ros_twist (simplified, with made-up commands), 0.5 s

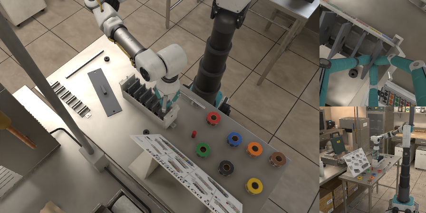R 430 -66 113, 3 -3 -100, 20 98 -2, 2, tips 0 -9 199, 5 4 199, -5 4 199. Base. Camera 871 145 998, -43 -23 -88, -49 87 1

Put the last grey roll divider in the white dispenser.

twist: {linear: {x: 0.000, y: -0.001, z: -0.022}, angular: {x: 0.00, y: 0.02, z: 0.00}}
gripper: {position: 0.000}
thumb: {thumb_x: 0.000, thumb_y: 0.000, thumb_z: 0.000}
index: {index_x: 0.000, index_y: 0.000, index_z: 0.000}
middle: {middle_x: 0.000, middle_y: 0.000, middle_z: 0.000}
cmd_vel: {linear: {x: 0.000, y: 0.000}, angular: {z: 0.000}}
